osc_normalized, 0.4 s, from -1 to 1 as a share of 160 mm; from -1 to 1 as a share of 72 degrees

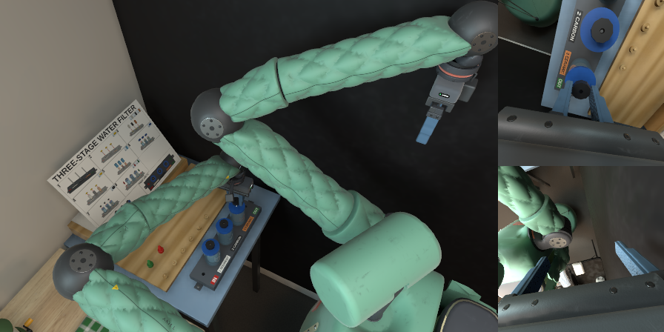R 103 -365 1522, 0 0 -100, 0 -100 0, 110. L 550 -255 1031, 0 1 -100, 99 17 1, 29. Base. Camera 133 316 2059, 34 -54 -77, -86 -51 -2

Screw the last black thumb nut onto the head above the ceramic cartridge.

[0.000, 0.000, 0.000, 0.000, 0.000, 0.000, -1.00, -0.002, -0.003, -0.015, -0.001, 0.001, 0.003, 0.59, 0.000, 0.000, 0.000]
